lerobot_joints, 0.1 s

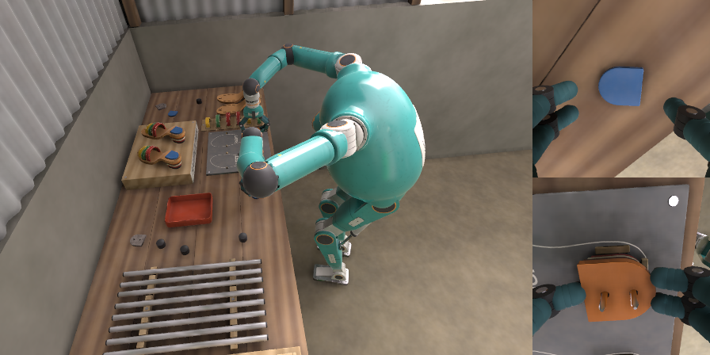R joints 98 55 -73 108 -94 85 55, 470 -108 42, -1 1 -100, -94 -33 1, 49, tips 0 -36 132, 12 29 130, -12 30 131. L joints 101 86 -84 136 -93 75 -48, 365 239 53, 0 1 -100, -53 -85 -1, 73, tips 0 45 146, 12 -44 146, -12 -45 147. Torso joints 403. Base. Camera 74 1050 956, 21 -68 -71, -97 -25 -4
{"right_j1.pos": 98.3, "right_j2.pos": 54.6, "right_j3.pos": -73.2, "right_j4.pos": 107.6, "right_j5.pos": -94.3, "right_j6.pos": 85.3, "right_j7.pos": 55.2, "right_grip.pos": 38, "right_thumb_x.pos": 0.0, "right_thumb_y.pos": -35.7, "right_thumb_z.pos": 132.3, "right_index_x.pos": 11.5, "right_index_y.pos": 29.3, "right_index_z.pos": 129.9, "right_middle_x.pos": -11.5, "right_middle_y.pos": 30.4, "right_middle_z.pos": 130.8, "left_j1.pos": 100.8, "left_j2.pos": 85.5, "left_j3.pos": -84.1, "left_j4.pos": 136.2, "left_j5.pos": -92.9, "left_j6.pos": 75.0, "left_j7.pos": -48.1, "left_grip.pos": 58, "left_thumb_x.pos": 0.0, "left_thumb_y.pos": 45.4, "left_thumb_z.pos": 145.5, "left_index_x.pos": 11.5, "left_index_y.pos": -44.3, "left_index_z.pos": 146.3, "left_middle_x.pos": -11.5, "left_middle_y.pos": -44.9, "left_middle_z.pos": 146.7, "t1.pos": 403.3, "forward.pos": 0.0, "left.pos": 0.0, "turn_left.pos": 0.0}

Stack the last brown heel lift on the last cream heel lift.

{"right_j1.pos": 98.4, "right_j2.pos": 54.7, "right_j3.pos": -73.2, "right_j4.pos": 107.6, "right_j5.pos": -94.3, "right_j6.pos": 85.4, "right_j7.pos": 55.2, "right_grip.pos": 27, "right_thumb_x.pos": 0.0, "right_thumb_y.pos": -35.7, "right_thumb_z.pos": 133.3, "right_index_x.pos": 11.5, "right_index_y.pos": 28.3, "right_index_z.pos": 129.9, "right_middle_x.pos": -11.5, "right_middle_y.pos": 29.4, "right_middle_z.pos": 130.8, "left_j1.pos": 100.8, "left_j2.pos": 85.6, "left_j3.pos": -84.1, "left_j4.pos": 136.2, "left_j5.pos": -92.8, "left_j6.pos": 75.1, "left_j7.pos": -48.1, "left_grip.pos": 57, "left_thumb_x.pos": 0.0, "left_thumb_y.pos": 45.5, "left_thumb_z.pos": 146.0, "left_index_x.pos": 11.5, "left_index_y.pos": -44.2, "left_index_z.pos": 146.4, "left_middle_x.pos": -11.5, "left_middle_y.pos": -45.0, "left_middle_z.pos": 146.1, "t1.pos": 403.3, "forward.pos": 0.0, "left.pos": 0.0, "turn_left.pos": 0.0}
